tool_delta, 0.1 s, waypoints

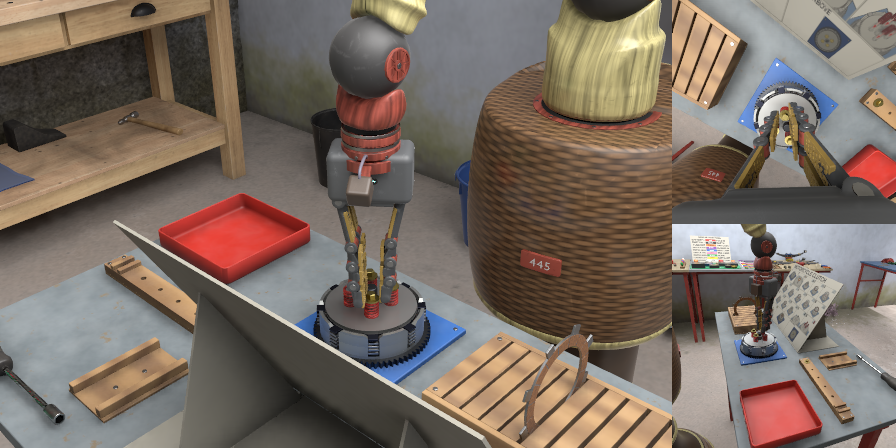R 26 523 788, 0 100 0, -99 0 14, 16. Camera 620, -2 49 87, 100 3 0

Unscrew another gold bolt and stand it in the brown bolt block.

R500500501500499499485
